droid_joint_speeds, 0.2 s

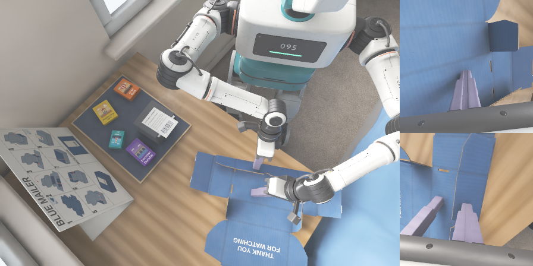R joints 108 14 -108 107 -98 73 4, 462 -12 47, 35 0 -94, -94 -1 -35, 0. L joints 88 24 -95 74 -70 61 -136, 553 0 17, 2 -51 -86, 0 -86 51, 0. Torso joints 240. Base. Camera 712 -122 932, -35 -12 -93, -21 98 -5

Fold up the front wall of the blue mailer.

[-0.17, -0.08, -0.22, -0.04, -0.50, -0.18, 0.23, 1.00, -0.02, -0.02, 0.01, -0.07, 0.02, 0.02, -0.05, 1.00, 0.000, 0.000, 0.000, 0.00]
